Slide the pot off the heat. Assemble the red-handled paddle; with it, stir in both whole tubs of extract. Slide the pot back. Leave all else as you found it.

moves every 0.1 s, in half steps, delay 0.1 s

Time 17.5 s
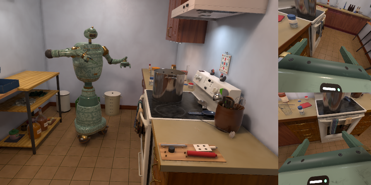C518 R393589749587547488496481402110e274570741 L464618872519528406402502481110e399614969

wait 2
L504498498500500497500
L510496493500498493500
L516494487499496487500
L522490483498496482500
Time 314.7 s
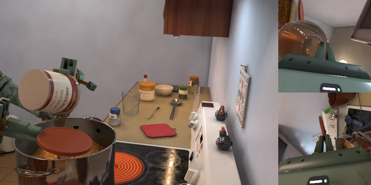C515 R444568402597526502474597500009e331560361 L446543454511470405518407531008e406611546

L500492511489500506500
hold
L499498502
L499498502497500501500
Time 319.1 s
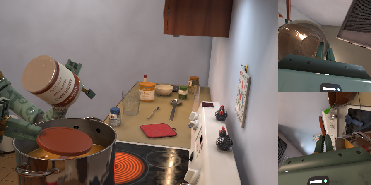C515 R444567402597526502474597500009e331560361 L447541460515454413528417549008e401618542

hold
hold
hold
hold
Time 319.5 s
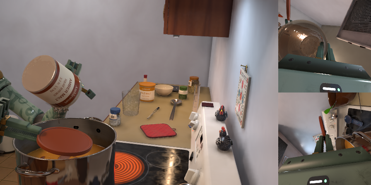C515 R444567402597526502474597500009e331560361 L447541460516454413528417549008e401618542

hold
hold
L499496502497500501500
hold
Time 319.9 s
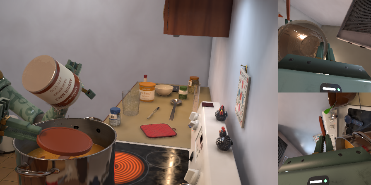C515 R444567402597526502474597500009e331560361 L447541460516454413528417549008e401618542

L499498502497500501500
L498498504496500500500
hold
L499498502497500501500
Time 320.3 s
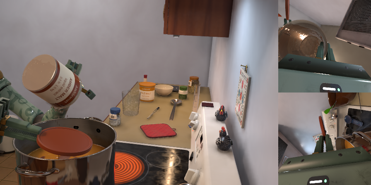C515 R444567402597526502474597500009e331560361 L447541461516452414528419551008e400619541

L499498502497500503500
L501498503
hold
L498496504497500501500
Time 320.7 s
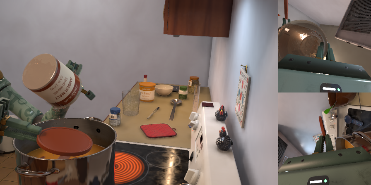C515 R444567402597526502474597500009e331560361 L447541461516451414529419552008e400619541

hold
L499498502497500501500
L499498502497500503500
L498498504
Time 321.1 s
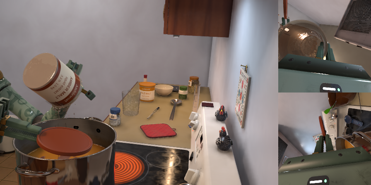C515 R444567402597526502474597500009e331560361 L447541461517450415530421553008e399620541

L498496504497500501500
L498496504496500500500
hold
L499498502497500501500
